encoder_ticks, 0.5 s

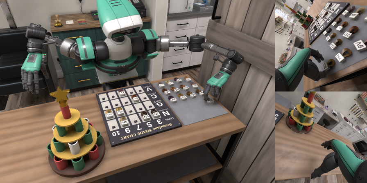R joints 79 131 -32 129 106 -73 35, 367 -436 1024, 1 -1 -100, 92 -38 1, 96, tips 15 -12 123, 21 106 124, 4 106 125, -13 107 122, -28 104 102. L joints 117 65 -89 73 125 -83 -80, 596 353 903, 17 1 -99, -8 100 0, 37, tips 15 -21 124, 24 -72 126, 7 -72 126, -10 -41 66, -21 -39 59. Torso joints 116. Base. Camera 1183 -271 1503, -75 28 -60, 35 94 0
2951,3538,1684,3515,3255,1222,2450,96,15,-12,123,21,106,124,4,106,125,-13,107,122,-28,104,102,3379,2785,1034,2876,3474,1105,1142,37,15,-21,124,24,-72,126,7,-72,126,-10,-41,66,-21,-39,59,116,0,0,2048

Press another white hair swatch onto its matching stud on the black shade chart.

2951,3537,1684,3515,3255,1222,2450,96,15,-12,123,21,106,124,4,106,125,-13,107,122,-28,104,102,3354,2791,1035,2885,3472,1127,1130,11,15,-27,124,24,-64,126,7,-64,126,-10,-40,65,-21,-39,60,116,0,0,2048
